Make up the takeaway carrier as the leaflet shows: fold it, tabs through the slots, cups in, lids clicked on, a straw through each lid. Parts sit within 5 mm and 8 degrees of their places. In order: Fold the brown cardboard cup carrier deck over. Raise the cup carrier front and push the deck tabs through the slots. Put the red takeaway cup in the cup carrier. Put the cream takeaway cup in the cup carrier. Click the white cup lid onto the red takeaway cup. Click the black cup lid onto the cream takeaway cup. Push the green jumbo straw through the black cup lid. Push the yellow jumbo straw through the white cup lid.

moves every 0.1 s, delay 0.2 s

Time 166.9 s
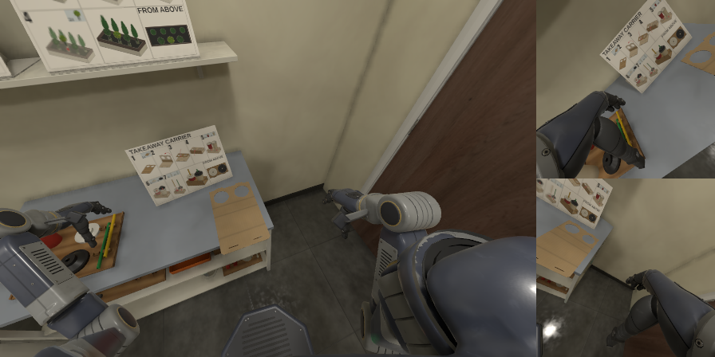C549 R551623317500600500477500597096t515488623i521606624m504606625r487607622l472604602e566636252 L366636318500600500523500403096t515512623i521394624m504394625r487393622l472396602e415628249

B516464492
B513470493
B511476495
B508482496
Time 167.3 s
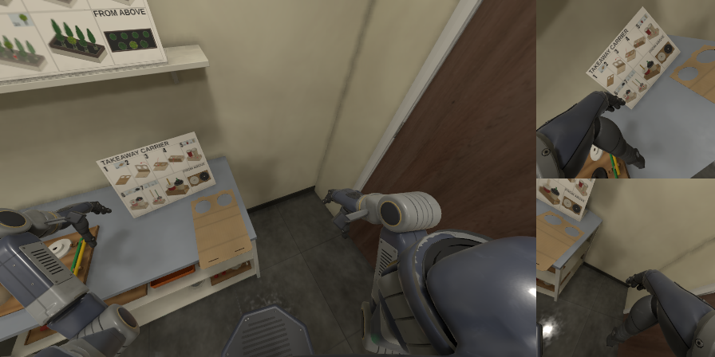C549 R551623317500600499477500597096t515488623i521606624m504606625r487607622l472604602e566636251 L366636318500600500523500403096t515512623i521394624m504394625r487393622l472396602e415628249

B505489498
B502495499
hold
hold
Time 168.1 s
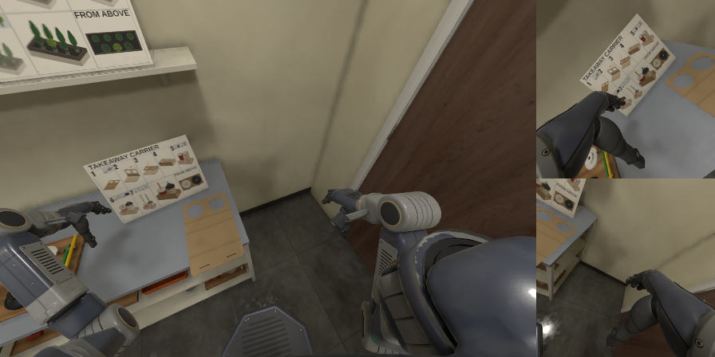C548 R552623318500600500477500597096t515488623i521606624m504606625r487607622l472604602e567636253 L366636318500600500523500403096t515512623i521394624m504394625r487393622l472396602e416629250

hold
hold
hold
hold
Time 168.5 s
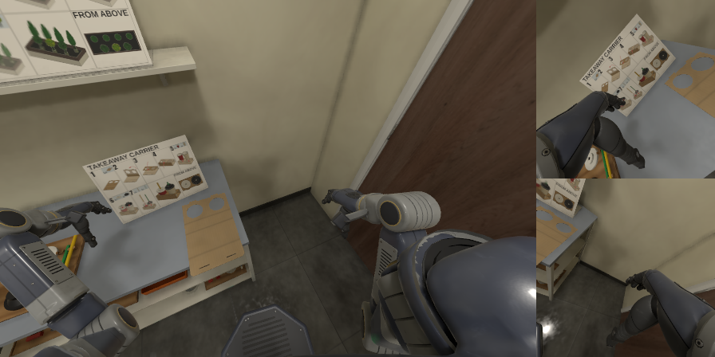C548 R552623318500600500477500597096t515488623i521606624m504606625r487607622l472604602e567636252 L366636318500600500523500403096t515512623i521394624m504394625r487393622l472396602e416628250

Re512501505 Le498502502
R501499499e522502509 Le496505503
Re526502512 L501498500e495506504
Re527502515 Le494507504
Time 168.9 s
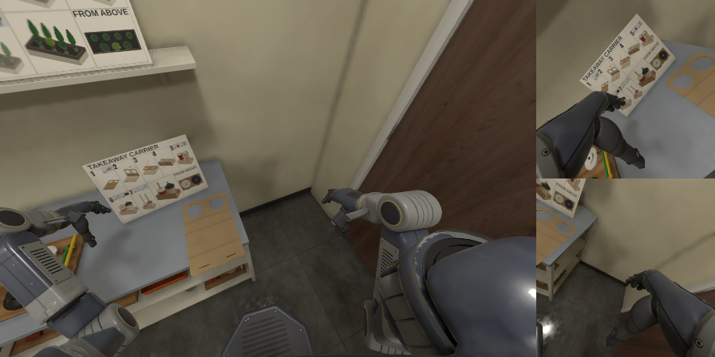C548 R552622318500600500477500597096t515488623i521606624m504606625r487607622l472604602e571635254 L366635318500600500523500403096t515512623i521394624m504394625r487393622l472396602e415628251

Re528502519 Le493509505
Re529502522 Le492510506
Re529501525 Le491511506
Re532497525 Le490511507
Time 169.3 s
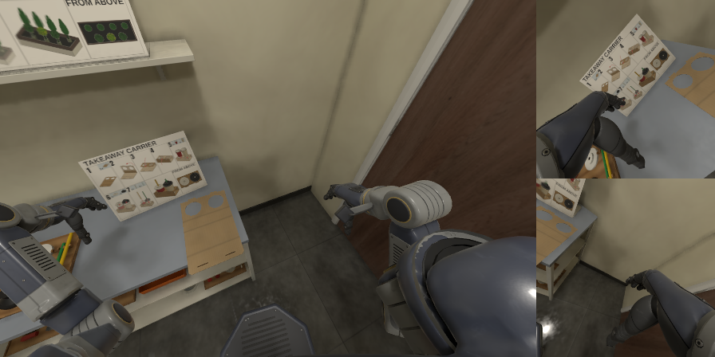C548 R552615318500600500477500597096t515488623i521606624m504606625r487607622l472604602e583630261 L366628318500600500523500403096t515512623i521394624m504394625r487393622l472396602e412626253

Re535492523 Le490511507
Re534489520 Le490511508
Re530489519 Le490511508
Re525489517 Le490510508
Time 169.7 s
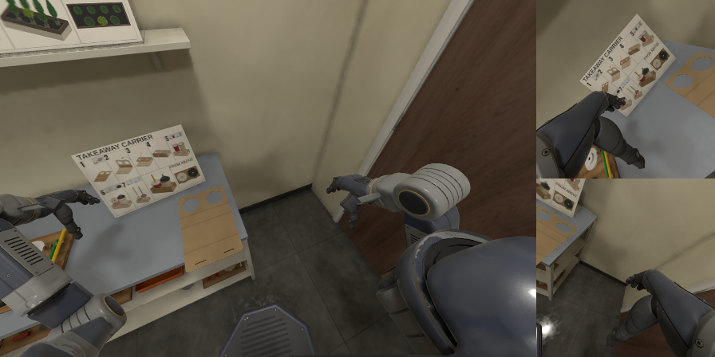C548 R552606318500600500477500597096t515488623i521606624m504606625r487607622l472604602e597618271 L366620318500600500523500403096t515512623i521394624m504394625r487393622l472396602e408622255

Re520490516 Le490509507
R500500499e516491514 Le491508507
Re513493511 Le492508506
R501500499e510494509 Le493506506
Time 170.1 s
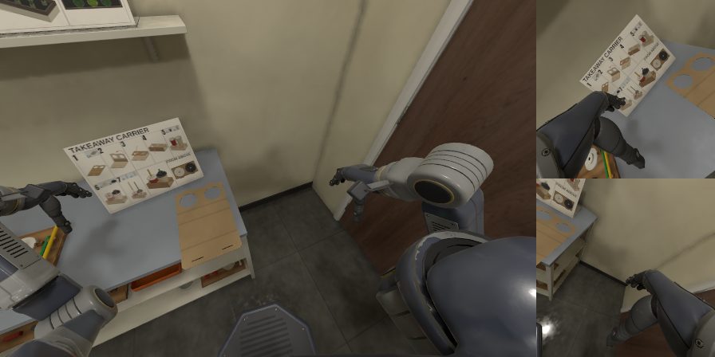C548 R552598318500600500477500597096t515488623i521606624m504606625r487607622l472604602e606605278 L366611318500600500523500403096t515512623i521394624m504394625r487393622l472396602e404618258

Re508495507 L500500498e494505505
Re506496506 Le496504504
R500500499
R500501499e502499502 Le498502502
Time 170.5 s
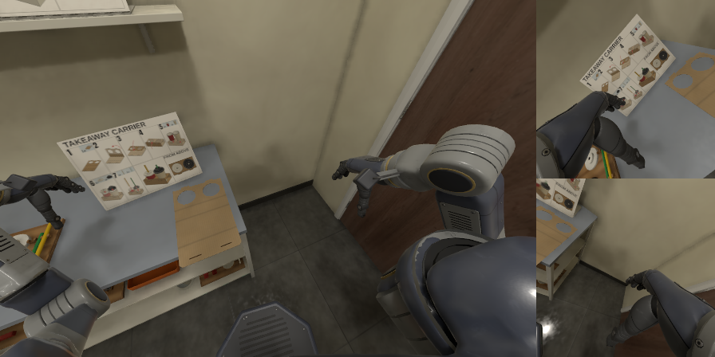C548 R552592318500600500477500597096t515488623i521606624m504606625r487607622l472604602e610597281 L366605318500600500523500403096t515512623i521394624m504394625r487393622l472396602e401615261

Re501500501
hold
hold
hold
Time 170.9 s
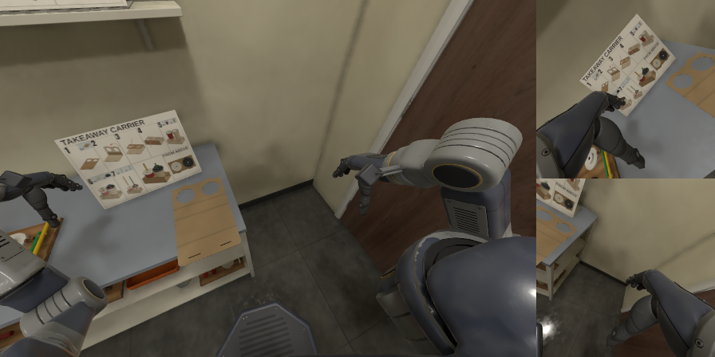C548 R552591318500600500477500597096t515488623i521606624m504606625r487607622l472604602e611595281 L366604318500600500523500403096t515512623i521394624m504394625r487393622l472396602e401614261

Rt501500500i500501500
Rt520512503i501507497m500504500r500501500
Rt550542495i502517492m500514497r499509497l499502499
Rt557571477i504531479m500533488r498516493l495508495
Rt531586458i504529478m500533485r496529483l491514489
Rt491575457i503518484m501527483l491514487
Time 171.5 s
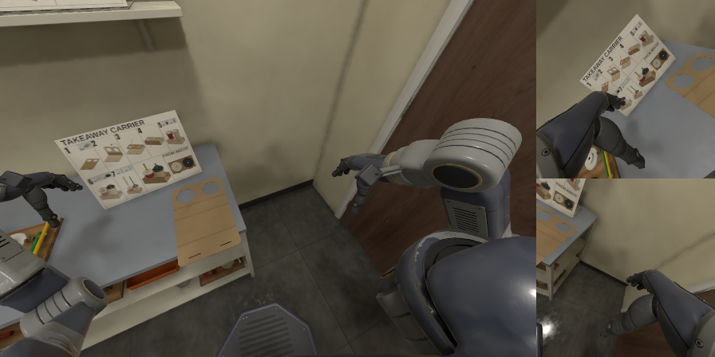C548 R552591318500600500477500597088t554514623i522617619m504617624r487613620l471606601e611596281 L366604318500600500523500403096t515512623i521394624m504394625r487393622l472396602e401614261

Rm501514489r497518485
Rt483517491m500507492l497504495
Rt493502502i502500500m500494505r499502498
Rt495492510i502490508m500441523r502469519l500491507
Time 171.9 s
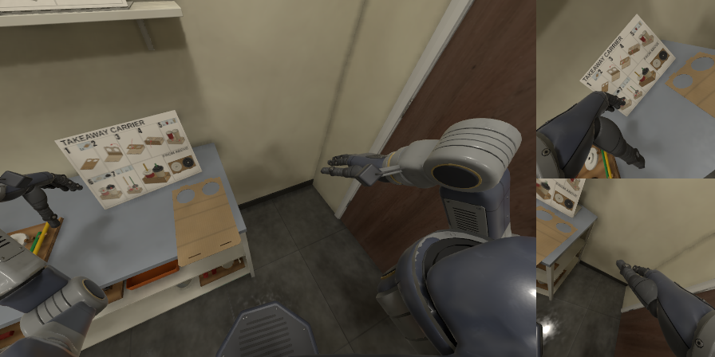C548 R552591318500600500477500597029t561601576i526638604m505652604r483642601l462619590e611596281 L366604318500600500523500403096t515512623i521394624m504394625r487393622l472396602e401614261

Rt489485515i503480514m501399496r505416513l507451515
Rt481481514i502482512m501407451r507401469l515423489
Rt481486508i501489506m495455439r506435442l514436457
Rt488493502m500492464l513473454
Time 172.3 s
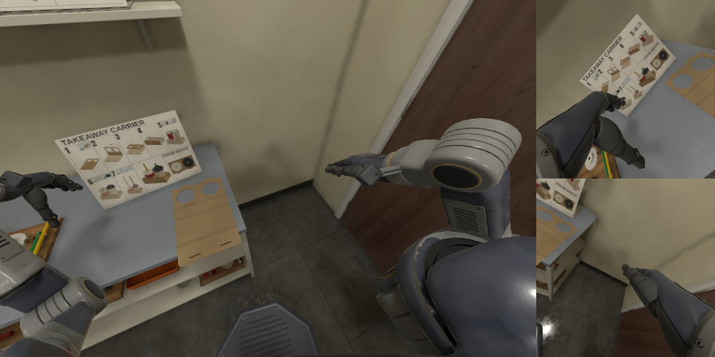C548 R552591318500600500477500597000t549590590i529620618m509563616r486577619l465583607e611596281 L366604318500600500523500403096t515512623i521394624m504394625r487393622l472396602e401614261

Rt495497499i500499500m501499492l504497477
Rt498497501i500500499m501500496r500500494l501500494
R498501499500499500500t500497502i501500499r500501495l500501496 L502501501t500495501i500504501m500505500r500505500l500503502
R491506498500495500500t500498501i501503498e501500497 L509505509500499500500t500489501i500512501m500512500r500512500l500509505
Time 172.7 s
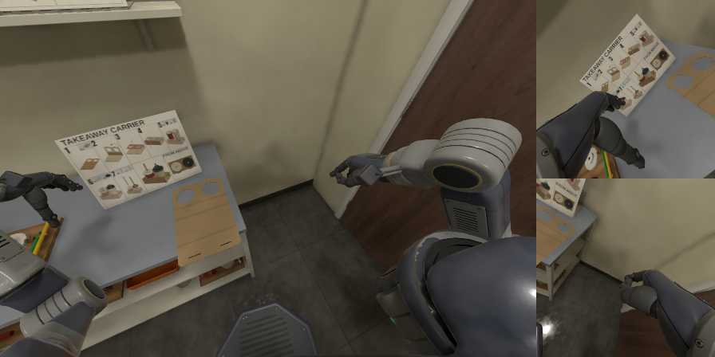C548 R552591318500600500477500597000t533580593i528608623m505540567r491536563l479537558e611596281 L366604318500600500523500403096t515512623i521394624m504394625r487393622l472396602e401614261

R482512498500491501500i501504498r500501499e503501493 L517509519t500488501i500513501m500512500r500512500
R473518498501487502500l500500499e503501491 L524513528500498500500t500488500i500511500m500512500r500512500l501509504
R468522497501483502500e503501491 L530516534500498500500t500488500i500511500m500512500r500512500l501510503
R466524496501482502500e499504496 L532518536500498500500t500498500i500500499m500501500r500506500l500506502
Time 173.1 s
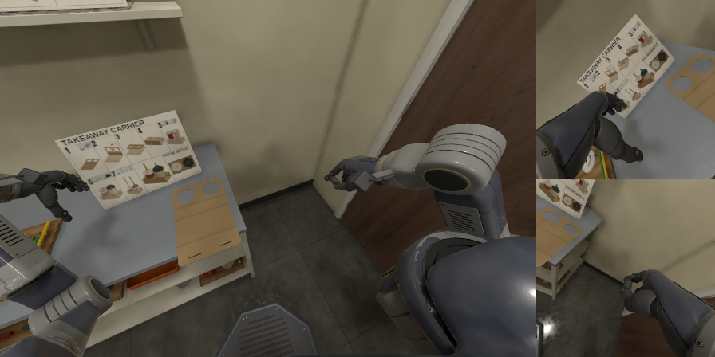C548 R546595318499600500468500595000t533578595i528606624m506540564r491537559l478537555e612596279 L371607324500600500524500403078t515500624i521408626m504406625r488406622l472404607e405616263

R465524497501482502500e492513503 L532518537501498500500t500486500i500507500m500504500r500506500l500506501
R464523497502482502500e486519506 L532518537501497500500t500496500i500504500m500505500
R464523497502482502500e483522507 L532518536t500497500i500505500m500505500l500503500
R465524496501482502500e480525507 L532518536500498500500t500492499i500505500m500503500
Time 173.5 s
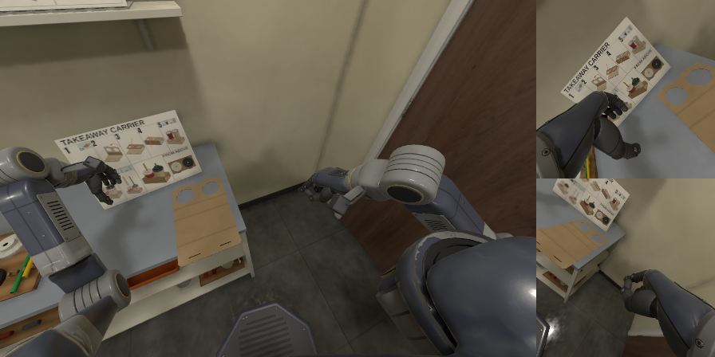C548 R531606317497600500444498583000t533578595i528606624m506540564r490537559l478537555e609600280 L385615340500600500527500404058t515488625i521416625m504414625r488416622l473414610e413619267

R465524497501482502500e480523506 L532518536500497500500t500501500i500501500
R465523497502482502500e482517506 L532517536501497501500i500499500
R465523497502482502500e484512508 L531517536501498501500
R465524497501482502500e485510510 L531518536501498500500
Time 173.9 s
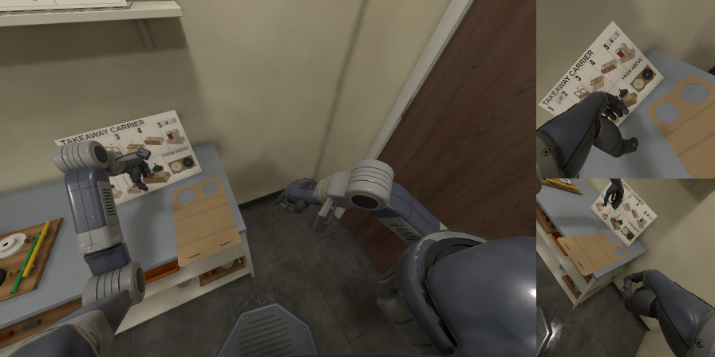C548 R515616316495600501424496565000t533578595i528606624m506540564r490537559l478537555e601608283 L399623356500600499531499405051t515485624i521420625m504418625r488417622l472416609e419619272

R465524497501483502500 L531518536501498500500
R465523497501483502500 L532518536501498500500
R465523497501482502500 L532517536501498500500
R465524498501482502500 L530519535501497500500
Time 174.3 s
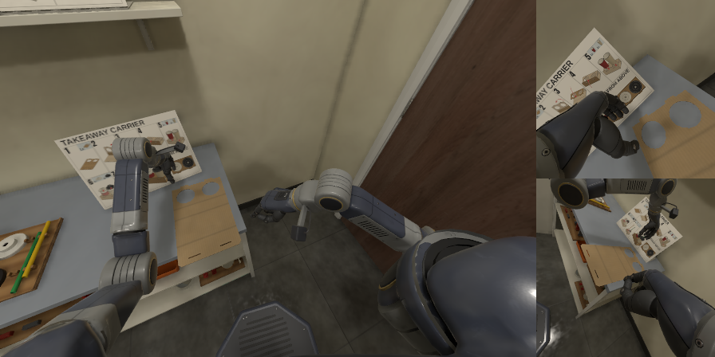C548 R500627315493600500410493542000t533578595i528606624m506540564r490537559l478537555e594612289 L413631372500600499534499406055t515488625i521418625m504418625r488417622l472416609e425615280

R465524498501482502500 L528523532
R465523498502482502500 L523528527501498500500
R465524498502483502500 L518531521
R465527498501483502500e475500519 L510528512
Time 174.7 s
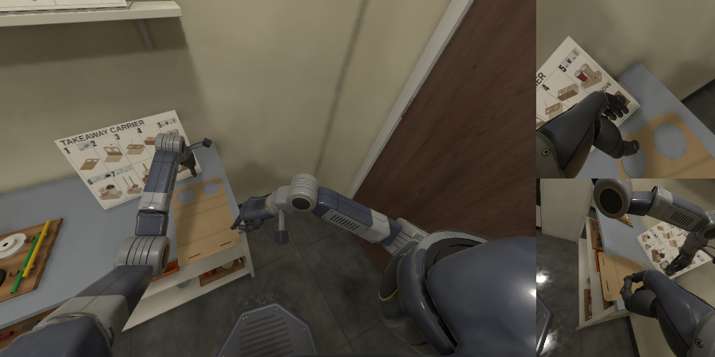C549 R485637315491600499402491516000t533578595i528606624m506540564r490537559l478537555e585613296 L426641387500600500537499407055t515488625i521418625m504418625r488417622l472416609e432609287

R466530497501483502500e474500517 L504521504
R470534498501486502500e475503511 L500510500
R477536498501489502500 L500503498
R487530499500493501500 L500499498
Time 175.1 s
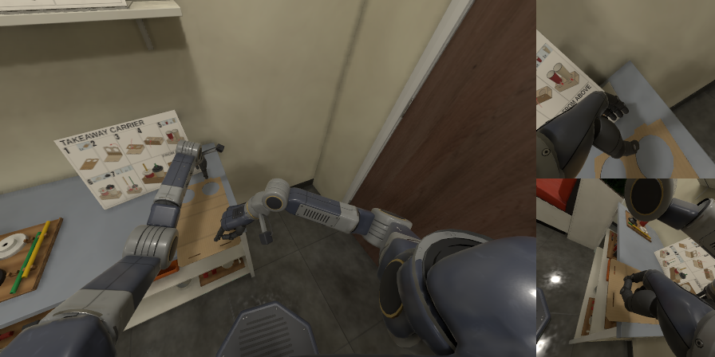C549 R470650314489599498401489491000t533578595i528606624m506540564r490537559l478537555e574614303 L430652392500600500538500407055t515488625i521418625m504418625r488417622l472416609e435607289

R495522499500497501500
R499511500
hold
hold
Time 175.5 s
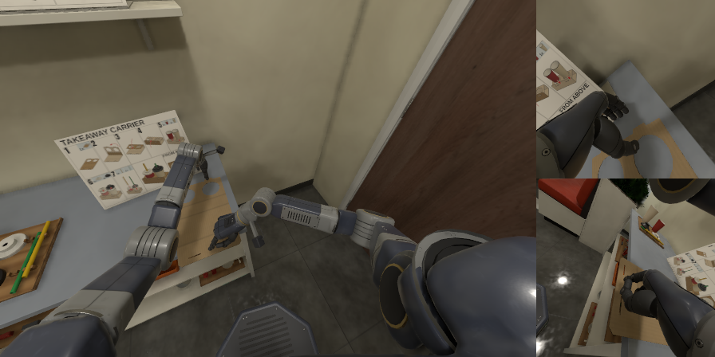C549 R465662314488599497402488482000t533578595i528606624m506540564r490537559l478537555e570616302 L430652392500600500538500407055t515488625i521418625m504418625r488417622l472416609e435608289

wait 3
R500499498 L500499498
L500498498
hold
hold
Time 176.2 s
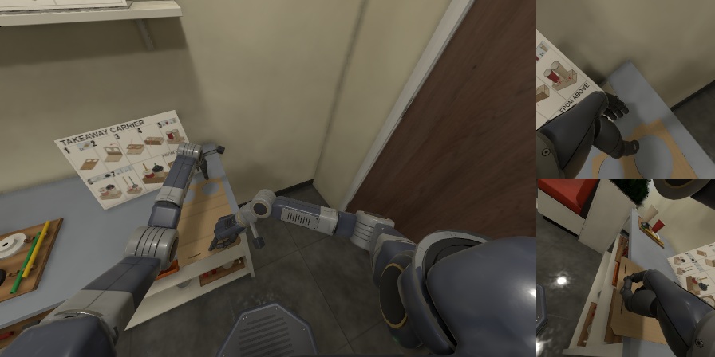C549 R465662314488599497402488482000t533578595i528606624m506540564r490537559l478537555e570617302 L430652392500600500538500407055t515488625i521418625m504418625r488417622l472416609e434608289

L500501498
R500500499 L501509498
R500502499 L501517498500499500500
R499504498 L501521497
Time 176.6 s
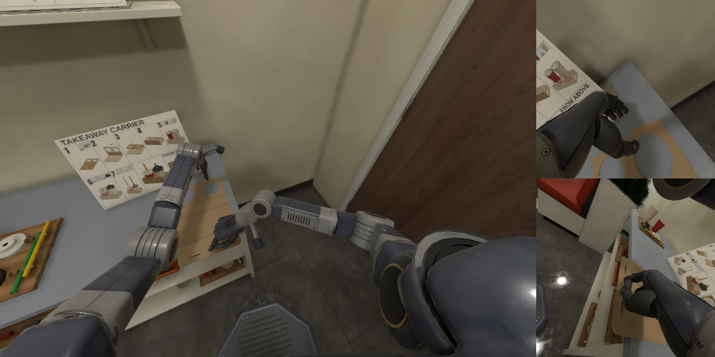C549 R465662314488599497402488482000t533578595i528606624m506540564r490537559l478537555e570617302 L430653392500600500538500407055t515488625i521418625m504418625r488417622l472416609e435608288

R499504498 L501521497
R499503498501500500500 L501517497
R499503499 L501510498
R500504499 L500502498
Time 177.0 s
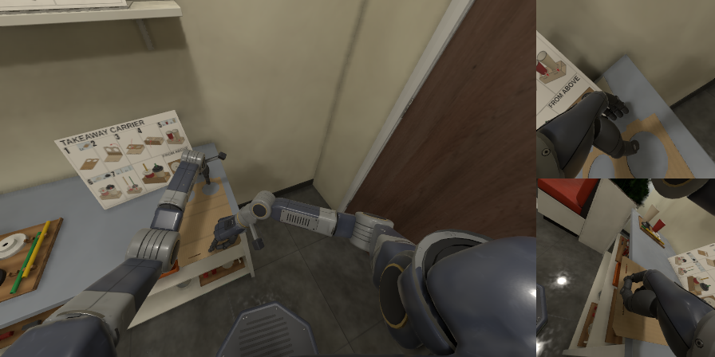C549 R464663313488599497402488482000t533578595i528606624m506540564r490537559l478537555e570617302 L430662391500600500538500408055t515488625i521418625m504418625r488417622l472416609e436609288

R500505499 L500496499
R500506499
R500506499
R500505499i500503498
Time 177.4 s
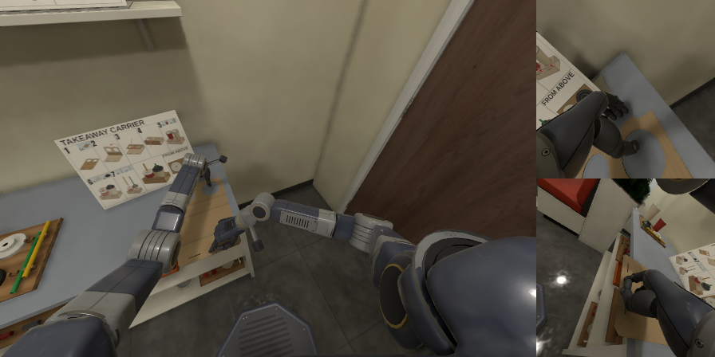C549 R464665313488599498402488482000t533578595i528606624m506540564r490537559l478537555e569618301 L430663391500600500539500408055t515488625i521418625m504418625r488417622l472416609e436610288

R500504499i500504497
Ri500504497
Ri501505496
L500499499
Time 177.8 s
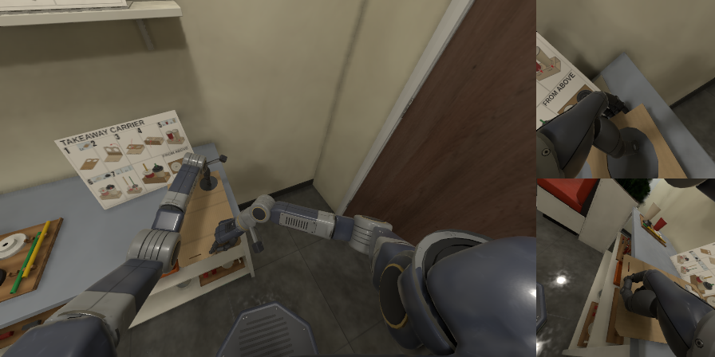C549 R464668313488599498402488482000t533578595i528606624m506540564r490537559l478537555e569619300 L430663391500600500539500408055t515488625i521418625m504418625r488417622l472416609e436609288

Ri501504496
Ri500503496
Ri500501497
Ri500500498
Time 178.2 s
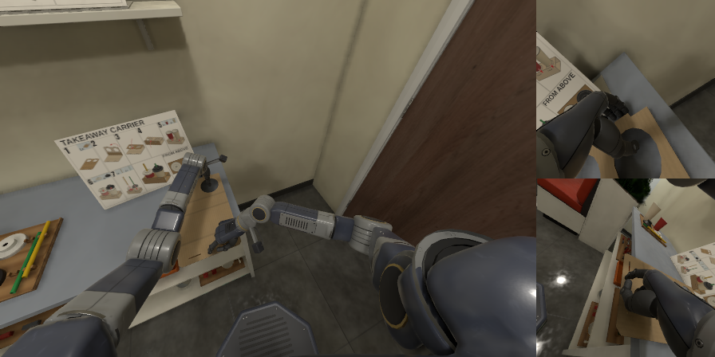C549 R464668313488599498402488482000t533578595i529611620m506540564r490537559l478537555e569619300 L430663391500600500539500408055t515488625i521418625m504418625r488417622l472416609e436609288

Lt500497500i500503500m500503500r500503500l500502500
Ri500500501 L500498499t500488500i500512500m500512500r500512500l500511500
L500497499i500512500m500512500r500512500l500511500
Ri500499502 L500497499t500489500i500512500m500512500r500512500l500510500
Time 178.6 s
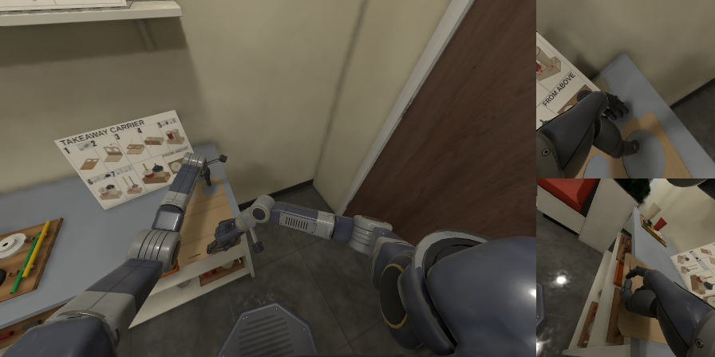C549 R464668313488599498402488482000t533578595i529612617m506540564r490537559l478537555e569619300 L430663391500600500539500408051t515486625i521420625m504420625r488420622l472418609e436609288

Lt500489500i500512500m500512500r500512500l500511500
L500498498t500490500i500506500m500505500r500505500l500507500
Ri500498501 Lt500495500i500505500m500505500r500505500l500506500
R501494499i499498502 Lt500500499m500502499r500505500l500506500
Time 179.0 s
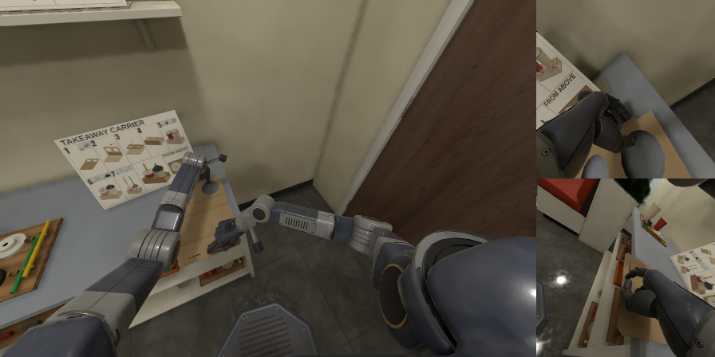C549 R464667313488599498402488482000t533578595i529612619m506540564r490537559l478537555e569619300 L430662392500600500539500408019t515471625i521437626m504437626r487436622l472433610e436609288

R501488500 L500499499t500497498i500504499m500503499r500507500l500507500
R502482507i499498502 Lt501491497i500506498m500505498r500501500l501500500
R504479515i500500501e501487513 L501499498t501489497i500506498r500498500
R508484528e501485515 Lt500504501i500498500m500499500
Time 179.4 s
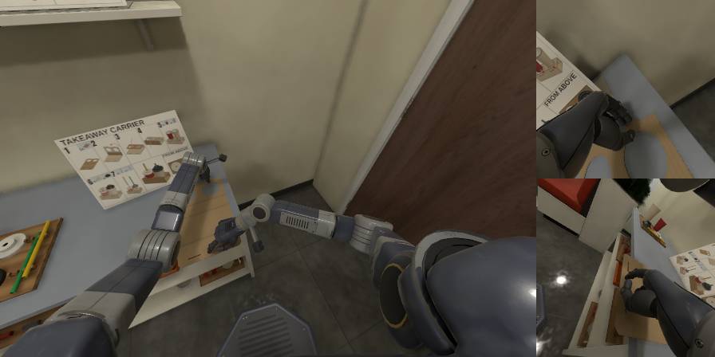C549 R464664314488599498402488482000t533578595i528610621m506540564r490537559l478537555e570617302 L430662391500600500539500408011t515466623i521441625m504439625r487442622l472441610e436609288

R512491541 Lt499504502i500498501m500499501
R514495546 Lt499506502i500496501m500498501
R513495547 L500499498t500499500i500499500m500500501
R513495547 Lt500501500i500498500
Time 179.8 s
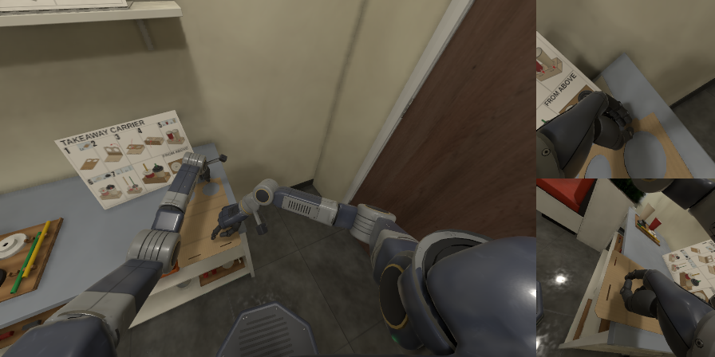C549 R469658328488599498402488482000t533578595i529610622m506540564r490537559l478537555e570612307 L431662391500600500539500408009t515465624i521442625m504440625r487440622l473437610e436610288

R513496546 L500500497t500501501
R508500543e485486516
R503505538e480486516 L501500498
R498511529
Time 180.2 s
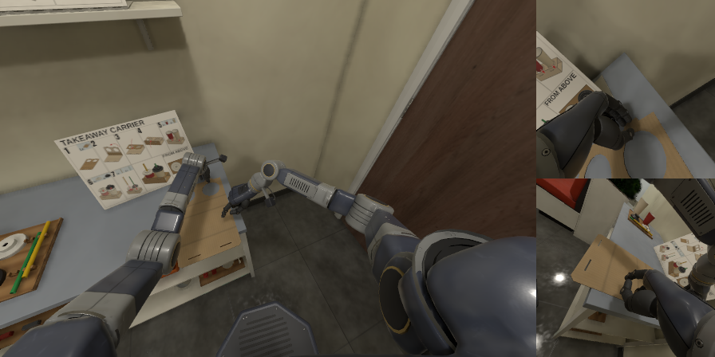C549 R474657348488599498402488482000t533578595i529610622m506540564r490537559l478537555e566607313 L431662391500600500539500408011t515466624i521440625m504440626r487440622l473437610e435610287

R495515519 L500500498
R496517510 L500500497
R499517503
R500514500
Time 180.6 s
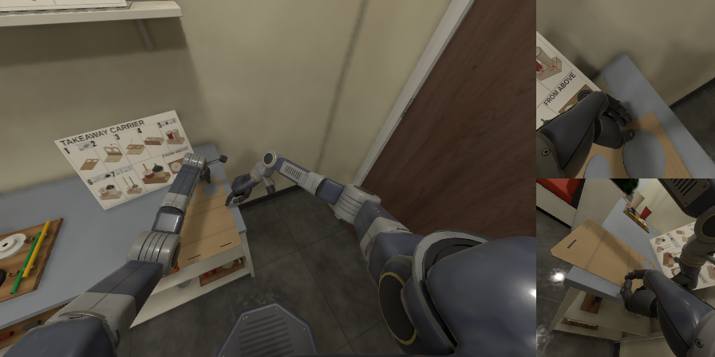C549 R473662360488599497402488482000t533578595i529610622m506540564r490537559l478537555e558605315 L431663390500600500539500408011t515466625i521440625m504440626r487440622l473437610e436611286

R500509499 L501499498
R500505499i500500499
hold
Ri500498501
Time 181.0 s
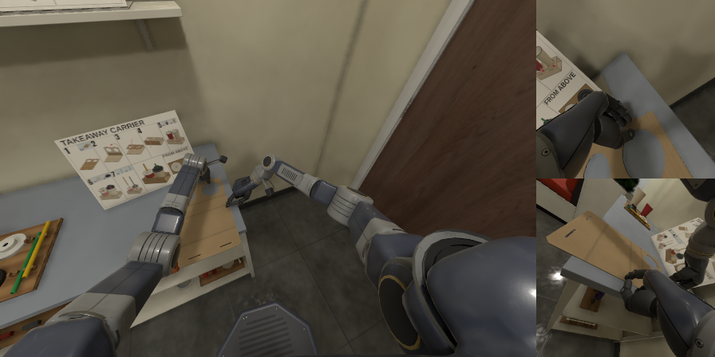C549 R473667361487599498403487482000t533578595i529612621m506540564r490537559l478537555e556606315 L431662390500600500539500408011t515466625i521440625m504440626r487440622l473437610e435611287

Ri500498501
L500498498
R501503498i499497501 L500490496
R500504498 L501480493
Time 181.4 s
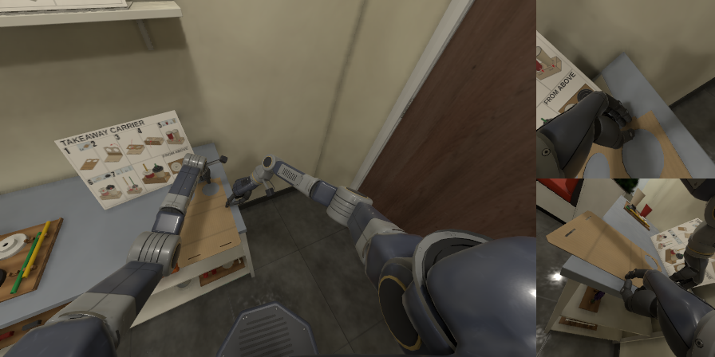C549 R473667361486599498403486482000t533578595i530612620m506540564r490537559l478537555e556606315 L431663390500600500539500408011t515466625i521440625m504440626r487440622l473437610e435611286

R500504498i499496502 L503470490
L505465487
Ri499496502 L507464482
L508465478
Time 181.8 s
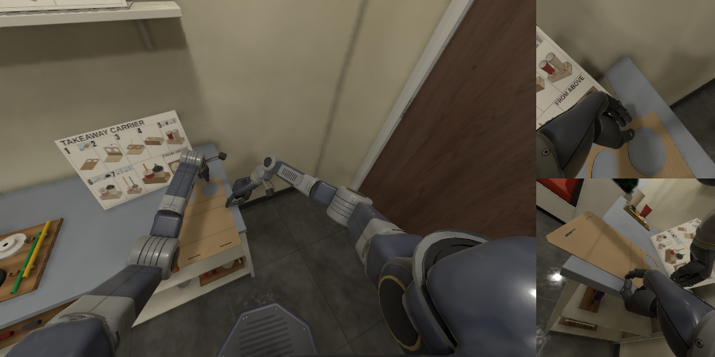C548 R473667361486599498403486482000t533578595i529611621m506540564r490537559l478537555e556607315 L432653387500600501539501408011t515466625i521440625m504440626r487440622l473437610e434614284

Ri499495502 L510469474
L512472471e497508492
Ri498495502 L514477468
L514481466
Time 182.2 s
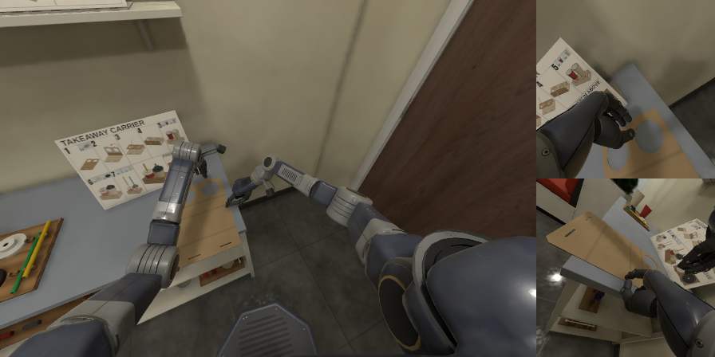C548 R473667361486599497403485482000t533578595i529611621m506540564r490537559l478537555e556607315 L436639377500600501539501408011t515466625i521440625m504440626r487440622l473437610e434618280

L515485464
Ri499495502 L516489462
L517494461
Ri499494502 L516497462
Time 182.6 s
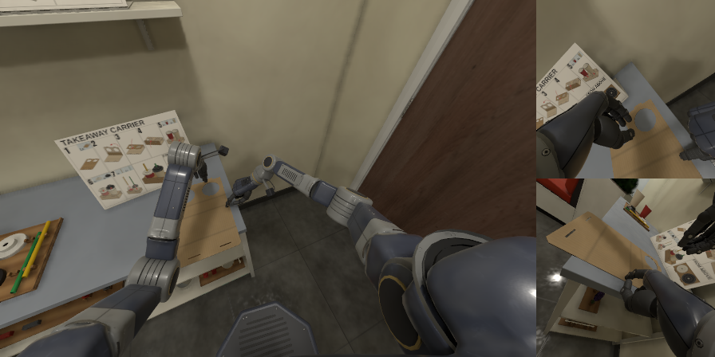C548 R473667361486599497403485482000t533578595i529611621m506540564r490537559l478537555e556607315 L442631363500600501539501408011t515466625i521440625m504440626r487440622l473437610e435623273

L514500469
L510501477
L506502487
hold
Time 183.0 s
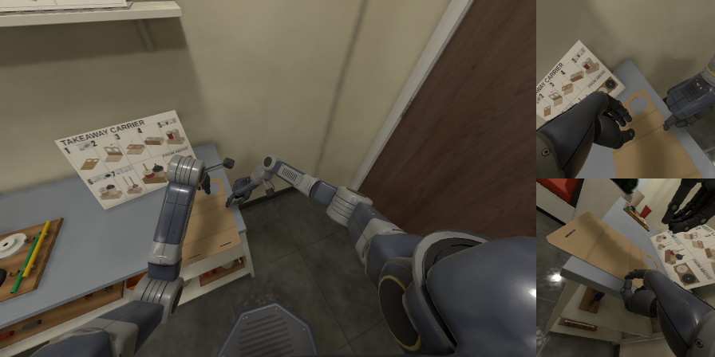C548 R472667361486599497403485482000t533578595i528610621m506540564r490537559l478537555e555607315 L448629348500600501539501408011t515466625i521440625m504440626r487440622l473437610e437628266

hold
hold
hold
hold
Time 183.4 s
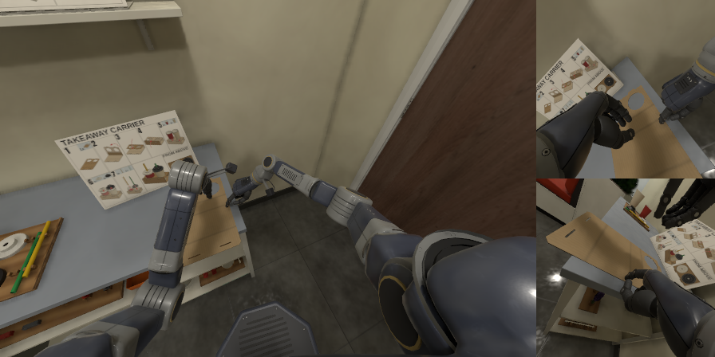C548 R472667361486599497403485482000t533578595i529610621m506540564r490537559l478537555e555607315 L449630346500600500539500408011t515466625i521440625m504440626r487440622l473437610e437629265

Ri499494502
L499500500
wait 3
R501498499 L496504508t500507500i500493501m500492500r500493500l500493500
R501491498501500498500 L492509517t500515500i500485501m500485500r500487500l500487500
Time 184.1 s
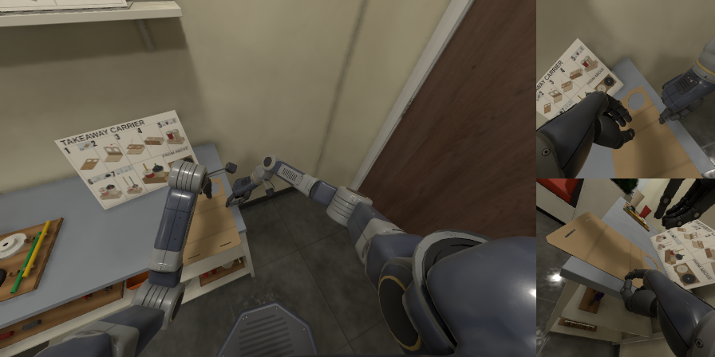C548 R472667361486599497403485482000t533578595i529610621m506540564r490537559l478537555e556607315 L449630346500600500539500408011t515466625i521440625m504440626r487440622l473437610e437629266

R500482494500500499500 L489513525t500520499i500480500m500484499r500481500l500485500
R500476487500500500500i501501500e514495501 L487515530m500486500r500485500l500487499
R501481471i501504499e522501495 L486516532t500508500l500491499
R500489456500500499500i501505498e525508488 L486515532
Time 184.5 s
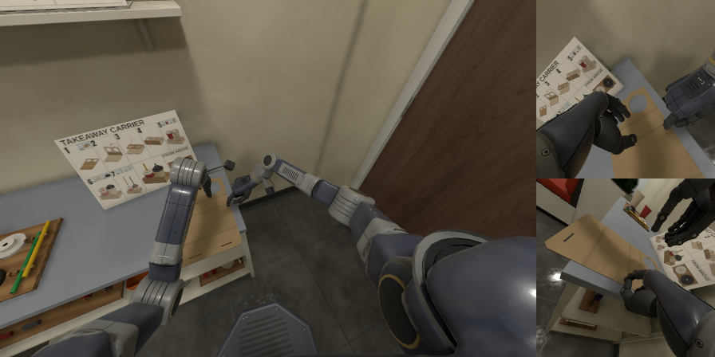C549 R473662359486599497403486482000t533578595i528605623m506540564r490537559l478537555e560605315 L445635355500600500539500408045t515483624i521422626m504425625r487423622l473423610e436626268

R497497450e519511486 L486516532
R494502452500500499500e513511487 L486516533
R491505453e508512488 L485517533
R489505454e505512488 L485517533
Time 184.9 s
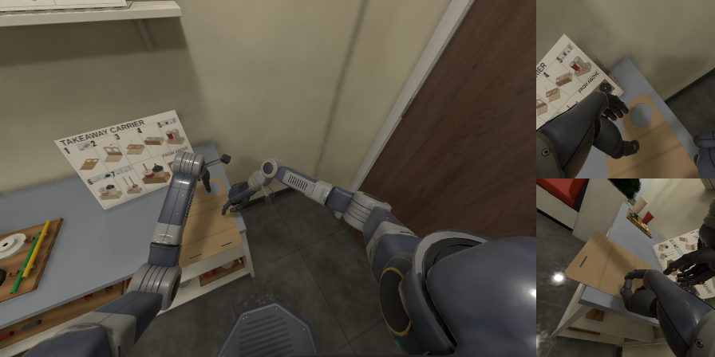C548 R472658342487599498402487482000t533578595i529610621m506540564r490537559l478537555e569610309 L439642369500600499538499408055t515488625i521418625m504419626r487418622l473416609e434621275

R489505454e503511488 L486516533501501500500
R490505455e501510489 L487515532
R492504463 L489512526
R495503474 L492508518
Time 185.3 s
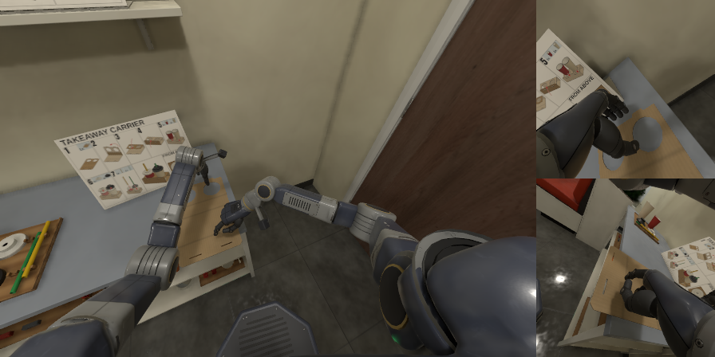C549 R467661322488599498402488482000t533578595i529610621m506540564r490537559l478537555e571615304 L433649384500600499538499407055t515488625i521418625m504419626r487418622l473416609e434613284

R497501486 L496504509
hold
hold
hold
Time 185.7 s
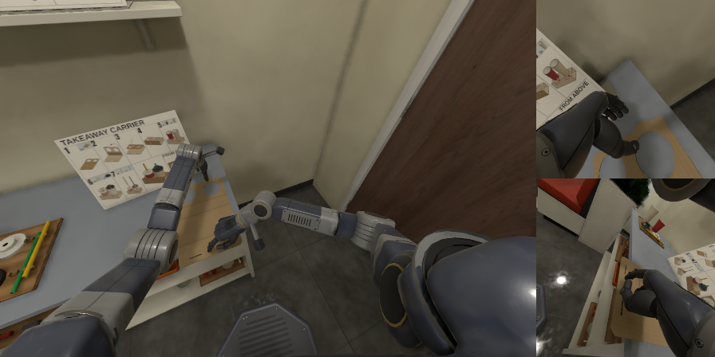C549 R465662313488599498402488482000t533578595i529610621m506540564r490537559l478537555e571617302 L430653391500600500538499407055t515488625i521418625m504419626r487418622l473416609e434609288

R501501499 L502508500
R501503499 L503517500500500501500
R500504500 L504522499
R500504500 L503521499
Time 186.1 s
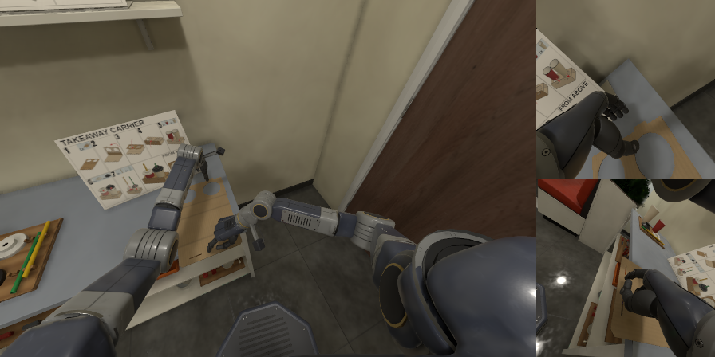C548 R465662313488599498402488482000t533578595i529610621m506540564r490537559l478537555e571617302 L431655391500600500538500407055t515488625i521418625m504419626r487418622l473416609e435609288

R500503499 L502516498
R501503499 L501509498
R501504499 L500502499
R500506499 L500499499m500499500
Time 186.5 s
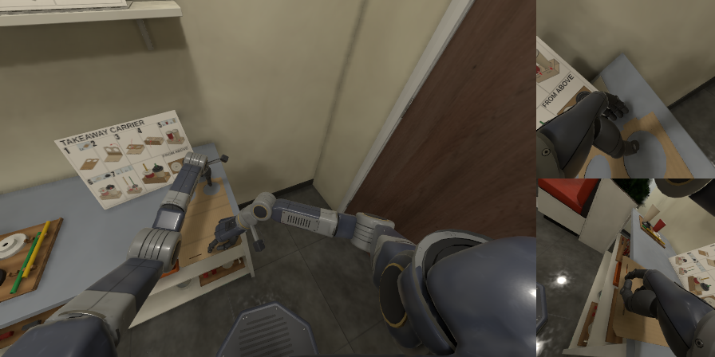C549 R465664313488599498402488482000t533578595i529610621m506540564r490537559l478537555e571617301 L432664391500600500538500407055t515488625i521418625m504419626r487418622l473416609e436609288

R500507499
R500506499
R500505499 L500498498m500499500
R500504499 Lm500499500
